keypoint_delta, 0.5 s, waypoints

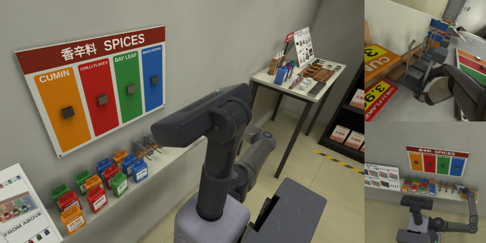R -49 648 862, -63 50 59, -68 0 -73, 23, tips 13 20 104, 20 56 105, 6 56 105, -9 34 54. Base. Camera 1522, 3 58 81, 100 -4 0

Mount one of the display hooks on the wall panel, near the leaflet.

R503436488489502487509502509t502519494i499489497m500491497r500500497 B500500500
